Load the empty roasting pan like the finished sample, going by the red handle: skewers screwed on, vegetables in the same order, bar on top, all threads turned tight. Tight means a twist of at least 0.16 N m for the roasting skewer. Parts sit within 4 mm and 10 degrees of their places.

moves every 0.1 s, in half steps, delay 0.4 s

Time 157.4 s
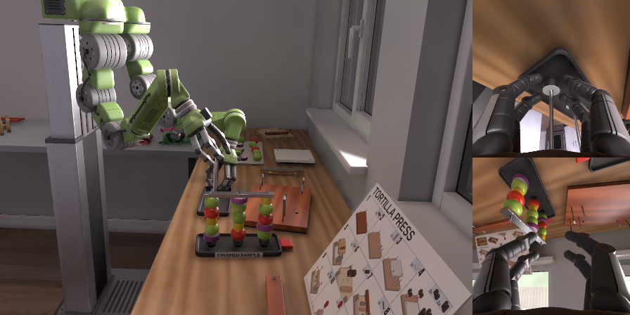C517 R487584528559579483528500596044t518470647i518530647m482530646r482470647e403582578 L483637606482594471585500447028t518522646i518478647m482478647r482522647e427585666

L492498498500400500500
L492500498500398502500
L494500496498398500500
L494500496498398500500
L496498494500400500500
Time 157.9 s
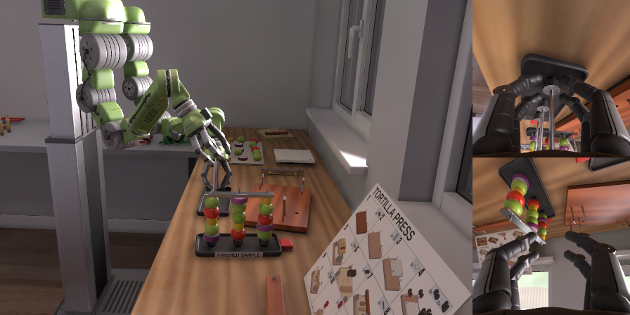C517 R487584528559579483528500596044t518470647i518530647m482530646r482470647e403582578 L482637606516594470589500546028t518522646i518478647m482478647r482522647e412592671

L498498494500404500500
L500500496500418500500
L502498498500438500500
L502498500498466500500
hold
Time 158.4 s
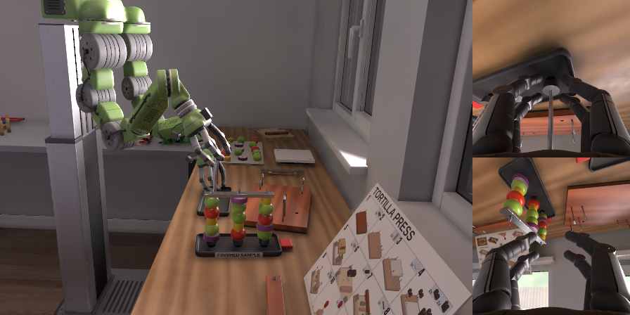C517 R487584528559579483528500596044t518470647i518530647m482530646r482470647e403582578 L482637605533594491525500597028t518522646i518478647m482478647r482522647e410592666

L498498502500498500500
hold
hold
L498502502500502502500t500498500i500503500m500503500r500497500
Lt500495500i500505500m500505500r500495500
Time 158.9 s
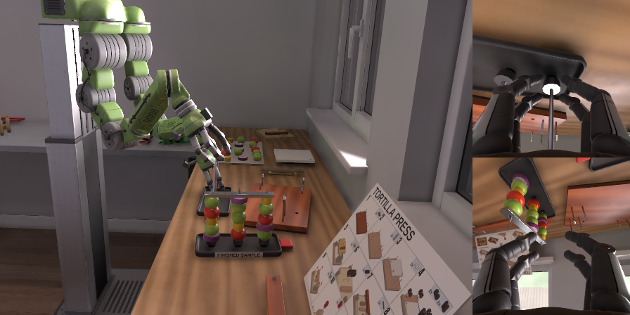C517 R487584528559579483528500596044t518470647i518530647m482530646r482470647e403582578 L483637605534594504486500599028t518522646i518478647m482478647r482522647e413590661

L496502502i500505500m500505500r500495500
Lt500495500i500505500m500505500r500495500
Lt500495500i500505500m500505500r500495500
Lt500495500i500505500m500505500r500495500
Lt500495500i500505500m500505500r500495500
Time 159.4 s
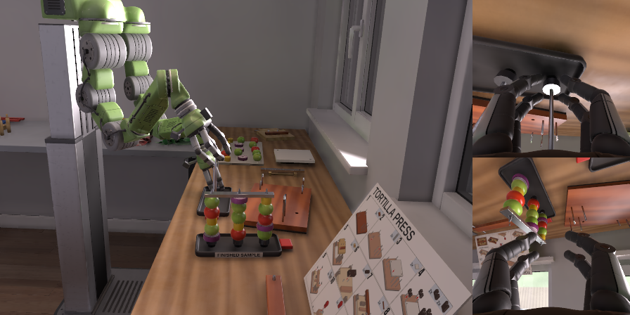C517 R487584528559579483528500596044t518470647i518530647m482530646r482470647e403582578 L483637605533594504487500599022t518519646i518481647m482481647r482519647e413590661

Lt500495500i500505500m500501500r500499500
Lt500501500i500505500
Li500505500r500500499
Li500506499
L500500502500502500500t500492497i500510495m500511495r500488495
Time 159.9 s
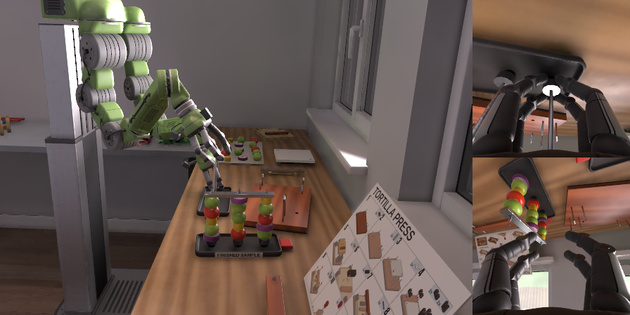C517 R487584528559579483528500596044t518470647i518530647m482530646r482470647e403582578 L482637605533594504487500599007t518512647i518489647m482486647r482514647e413590661

L500500504500516500500t500479490i500526484m500528485r500471485
L498500506500532500500t500476487i500531479m500533480r500465480
L498500506500554500500t500481490i500529481m500528484r500469482
L498502506500572500500t499481489i500533477m500528482r500470482
L498502506500578500500t498480487i500536473m500532478r500466478
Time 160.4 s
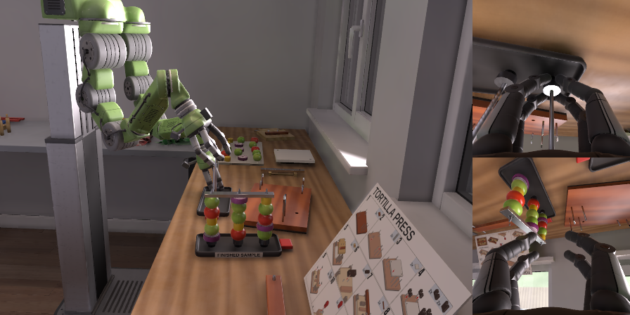C517 R487584528559579483528500596044t518470647i518530647m482530646r482470647e403582578 L482638605533594504489500599000t518510645i518494646m482489646r482513646e413590662

L500502506500580502500t498478485i500540469m500535475r500463474
L502502506500580502500i500540468m500535474
L502502506500580502500m500535474
L502502506500580502500m500535474r500462473
L502502504500580500500
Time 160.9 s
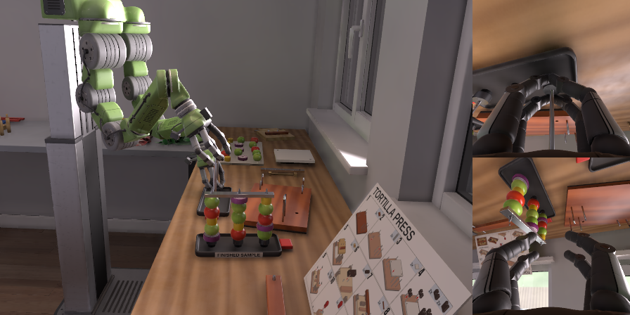C517 R487584528559579483528500596044t518470647i518530647m482530646r482470647e403582578 L482637605531594485545500589000t521501642i518495645m482495643r482507643e410593669

L502502504500582500500
L504502502502582500500
L504502502502580500500
L504504500502580500500i500541467m500536473
L502504500502580500500
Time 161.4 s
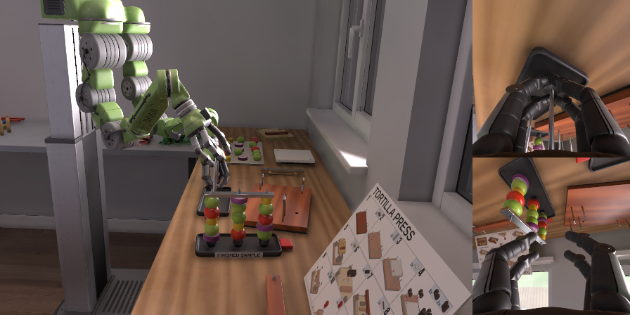C517 R487584528559579483528500596044t518470647i518530647m482530646r482470647e403582578 L483637606512594467594500535000t521500642i518494646m482496643r482506643e415591671

L502504500502580500500
L502504498500580500500
L502504498500580500500t498510506i500503500m500496503r500504503
L502504496500580500500t498507506m500499503r500501503
L500506496500582498500i500502500
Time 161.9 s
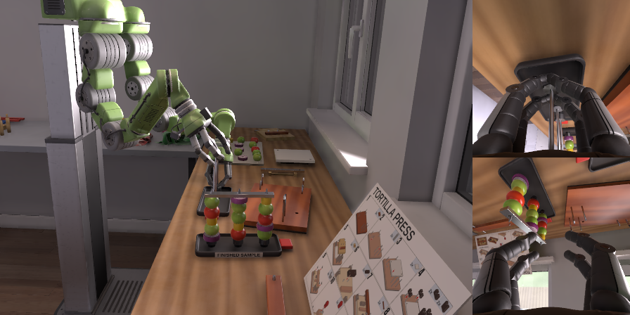C517 R487584528559579483528500596044t518470647i518530647m482530646r482470647e403582578 L483637606487594468593500463000t521498641i518493647m482496643r482506643e427584665

L498508496500582498500t498502503i500502499m500501502r500499502
L496508496502580500500r500497501
L496508496502580500500t499496498i500514494m500508497r500492497
L494510498500580500500t498483490i500531482m500525485r500475485
L494510498500582498500t498473482i500544467m500539471r500462472
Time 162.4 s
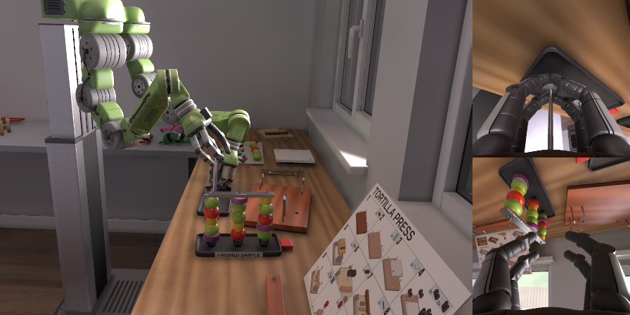C517 R487584529559579483528500596044t518470647i518530647m482530646r482470647e403582578 L484637605469594484543499410000t520503645i518491648m482495646r482507646e440572656

L494508498500578498500t498471479i500546462m500541467r500459468
L494508498500566498500t497476481
L494508500500550498500t497478483i500547462r500460469
L494508500500528498500
hold
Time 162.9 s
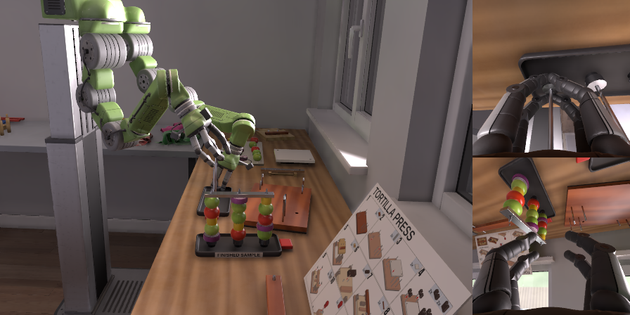C517 R487584528559579483528500596044t518470647i518530647m482530646r482470647e403582578 L484637605466594510470499405000t521497643i518492648m482495646r482506645e446559644

hold
hold
L496506502t498479485i500548462m500540468r500461470
Lt498489492i500537475m500529480r500471481
Lt499509501i500511491m500504495r500495496
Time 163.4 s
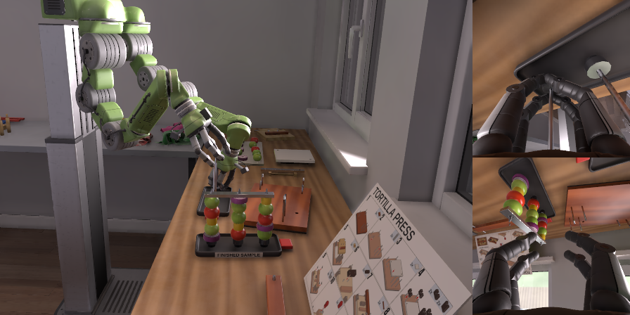C517 R487584528559579483528500596044t518470647i518530647m482530646r482470647e403582578 L483637605471594520443500418000t521496642i518491649m482496645r482505645e445557641

Lt499524505i500490498m500485501r500514502
Lt499524505i500487498m500483501r500517502
Lt499521504i500484500m500484503r500519503
L498500502500492500500t499507501i500491501m500487503r500512502
L498494502500482500500t499501500i500497501m500496501r500503501
L500494504500466498500r500499500
L500498506500448498500i500501500
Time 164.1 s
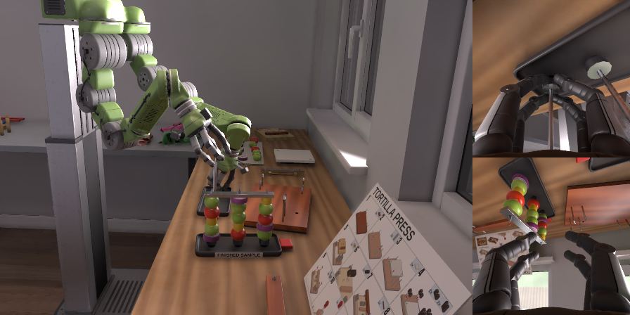C517 R487584528559579483528500596044t518470647i518530647m482530646r482470647e403582578 L483638605471594520443500418021t520519646i518483646m482484645r482517646e445558641

L502498506498426500500m500501500
L502498508500410500500
L500500510500402500500
L496500510500400500500
L492498510500400500500
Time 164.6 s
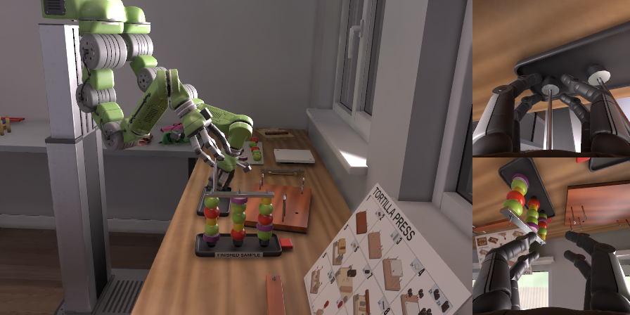C517 R487584528559579483528500596044t518470647i518530647m482530646r482470647e403582578 L484637605467594510472500404030t519523646i518477647m482477647r482522647e445562647

L492498508500400500500
L492500508500400500500
L492500506500400502500
L492500504500398502500
L492500502500398500500
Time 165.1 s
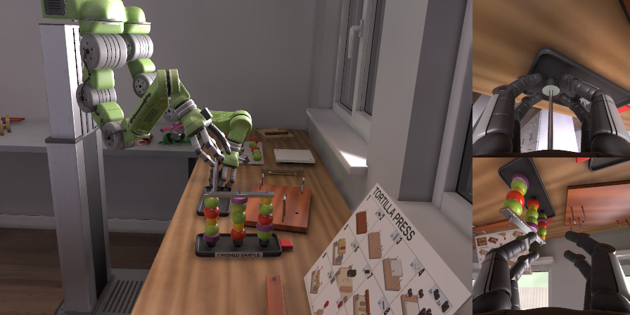C517 R487584528559579483528500596044t518470647i518530647m482530646r482470647e403582578 L484637606475594477567500425029t519523646i518477647m482478647r482522647e434579661

L490500502500400500500
L490498500500400500500
L492498498500400500500
L492500498500398500500
L492500496500398502500
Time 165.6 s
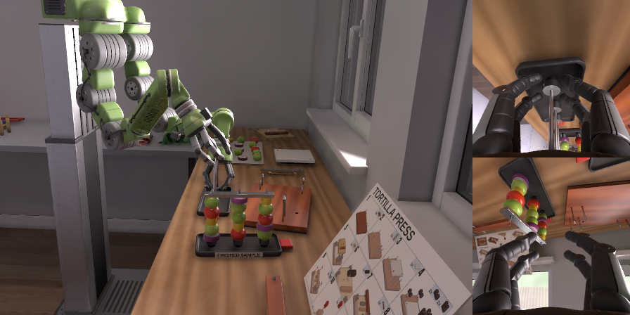C517 R487584528559579483528500596044t518470647i518530647m482530646r482470647e403582578 L483637606503594466600500510029t519523646i518477647m482478647r482522646e417590670

L494500494500398500500
L498498494500398500500
L498498494500402500500
L500498496500418500500
L502498498500438500500
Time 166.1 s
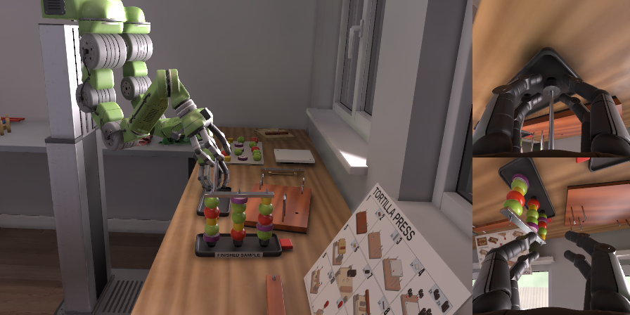C517 R487584528559579483528500596044t518470647i518530647m482530646r482470647e403582578 L482637606529594483551500586029t519523646i518477647m482478647r482522646e410592669

L500500500498466500500
hold
hold
hold
L500498502t500498500i500503500m500504500r500497500
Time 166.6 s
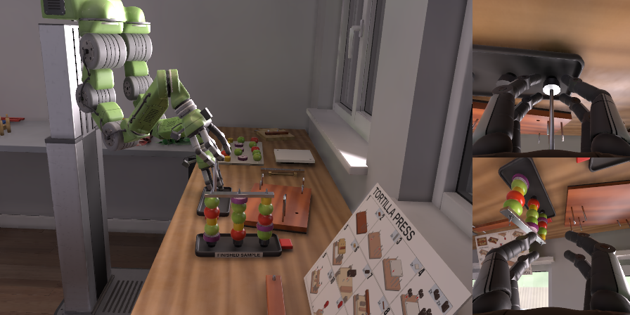C517 R487584528559579483528500596044t518470647i518530647m482530646r482470647e403582578 L482637605533594504489500599029t519523646i518477647m482478647r482522646e413590661

L500500502502500498500t500495500i500505500m500506500r500495500
Li500505500m500506500
Lt500495500i500505500m500506500r500495500
Lt500495500i500505500m500506500r500495500
Lt500496500i500505500m500506500r500495500
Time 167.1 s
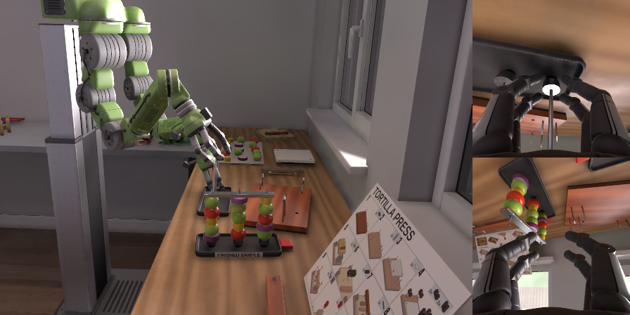C517 R487584528559579483528500596044t518470647i518530647m482530646r482470647e403582578 L482637605533594504487500599027t519521646i518479647m482480647r482521646e413590661

Lt500495500i500505500m500506500r500495500
Lt500495500i500505500m500501499r500495500
Lt500501500i500505500r500495500
Lt500494498i500509497m500511496r500492497
Lt500482491i500525486m500529485r500475486
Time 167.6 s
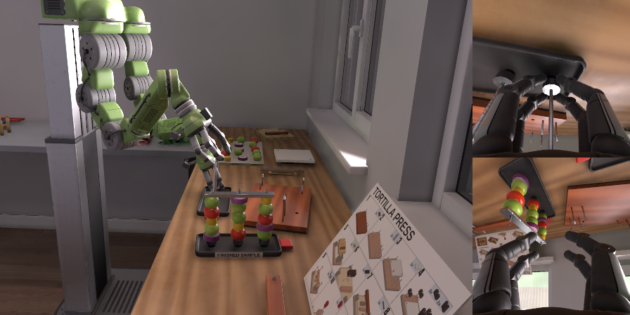C517 R487584528559579483528500596044t518470647i518530647m482530646r482470647e403582578 L482637605534594505487500599012t519514646i518486647m482488647r482514647e413590661

L498498502500502500500t500471483i500538473m500541473r500462473
L498500504500516500500t499472481i500540468m500538470r500462471
L498500504500532502500i500540469m500537471r500464473
L498502506500554502500t498475483i500539469m500537472
L500502506500570502500
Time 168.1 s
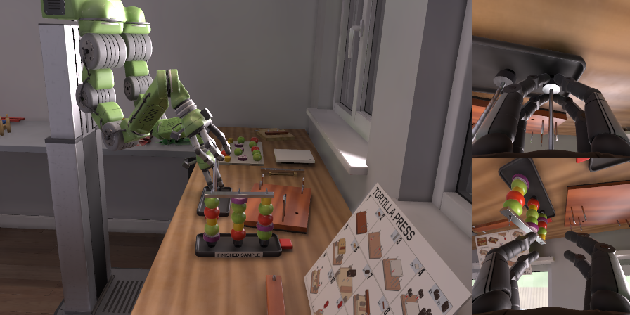C517 R487584528559579483528500596044t518470647i518530647m482530646r482470647e403582578 L482637605534594505488499599000t520507645i518492646m482496644r482506644e413590661

L500502508500578502500
L500502506500580502500
L502502506500580502500
L502502506500580502500
L502502506502580502500
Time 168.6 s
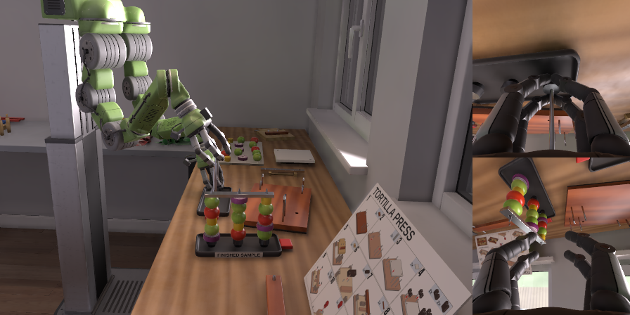C517 R487584528559579483528500596044t518470647i518530647m482530646r482470647e403582578 L482637605533594490531499595000t520506644i518493646m482496644r482506643e410592668

L504502504502580502500
L504502504502578502500
L504502502502578502500
L504502502504580500500t498474483i500540469r500463474
L504502500504580500500
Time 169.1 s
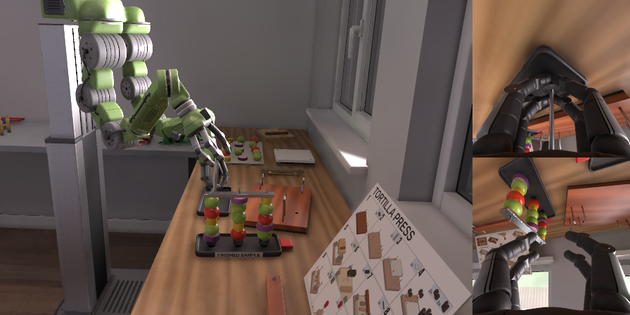C517 R487584528559579483528500596044t518470647i518530647m482530646r482470647e403582578 L483637605517594469588500548000t520506644i518493646m482496644r482506643e413592671

L504502500502580500500
L504502500502580500500
L504502498504578500500
L502502498504578498500
L502502498502580498500
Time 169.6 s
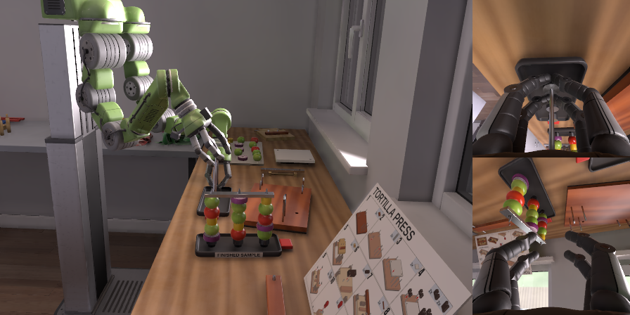C517 R487584528559579483528500596044t518470647i518530647m482530646r482470647e403582578 L483637606492594466597500476000t520506644i518492646m482496644r482506643e424586667

L502502496502580498500
L500502496504580498500
L500502496504580498500
L498502496502580498500
L498502496500578496500e519462458
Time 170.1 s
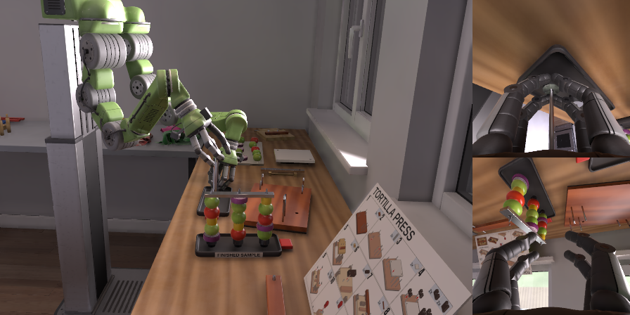C517 R487584528559579483528500596044t518470647i518530647m482530646r482470647e403582578 L483637605471593480555499417000t520506644i518492646m482496644r482506643e438575658

L498502496500580496500
L496502496502578496500
L496502496502564496500
L496502498500548498500
L496502500498526498500
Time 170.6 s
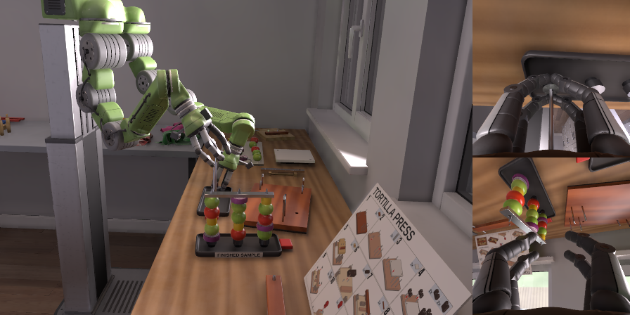C517 R487584528559579483528500596044t518470647i518530647m482530646r482470647e403582578 L483637605465593505485499401000t520506644i518492646m482496644r482506643e445562646

L496502500500510496500
L498502500500502496500
hold
hold
Lt498480487i500532478m500530480r500470481
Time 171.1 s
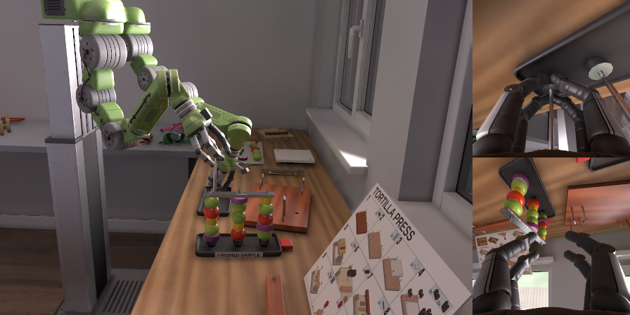C517 R487584528559579483528500596044t518470647i518530647m482530646r482470647e403582578 L483637605470593520444499417000t520506644i518492646m482496644r482506643e445557641

L498500500t499493496i500512494m500511494r500489495
Lt500501500i500499500m500500501r500500501
Lt500501500m500499500r500501500
Lt500502500i500498500m500499500r500502500
L496502502500498498500t500503501i500498500m500498500r500502500
L498500502500492498500t499508501i500493500m500493501r500506501
L500498502500482498500t499515502i500487500m500484502r500514502
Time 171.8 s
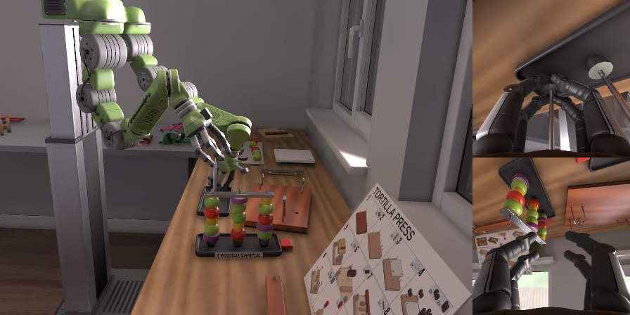C517 R487584528559579483528500596044t518470647i518530647m482530646r482470647e403582578 L484637605471594520443500418000t520506644i518491646m482495644r482507644e445557641

L500498504498464498500t498516501i500487499m500481502r500516502
L502498504498448500500t499507501i500493500m500481503r500508502
L502500508500426500500i500499500m500494501
L502498508500408500500m500501500
L498500510500400500500m500504500
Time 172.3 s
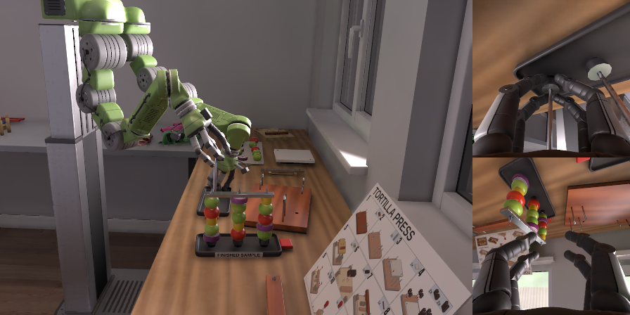C517 R487584528559579483528500596044t518470647i518530647m482530646r482470647e403582578 L484637604470594517451500413021t519518646i518481646m482485645r482517645e445559643

L496498510500400500500
L494498510500400500500
L494498508500400500500
L492500506500400500500
L492500506500400500500
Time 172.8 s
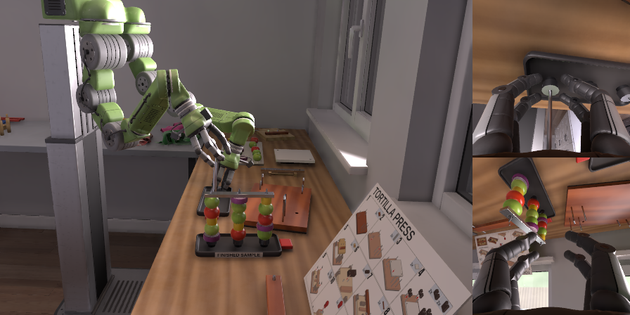C517 R487584528559579483528500596044t518470647i518530647m482530646r482470647e403582578 L484637605467594491526500403029t519522647i518478646m482477646r482522647e440572655

L492498504500400500500
L490498502500400500500
L490500502500400500500
L490500502498398500500
L492500500498398500500
